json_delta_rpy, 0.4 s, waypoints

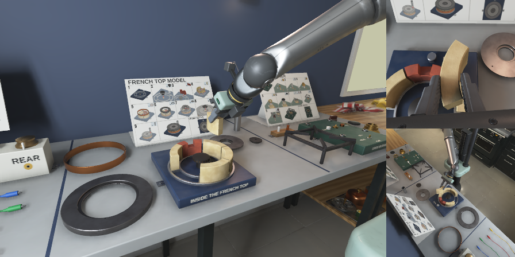R 508 330 1039, 70 9 -71, 13 -99 0, 27. Base. Camera -44 668 1236, 85 -39 -34, -42 -91 1

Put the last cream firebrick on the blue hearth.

{"arm": {"position": {"x": -75.9, "y": 112.5, "z": 29.3}, "rotation": {"roll": 0.3, "pitch": -0.3, "yaw": 28.3}, "grip": 0.12}}
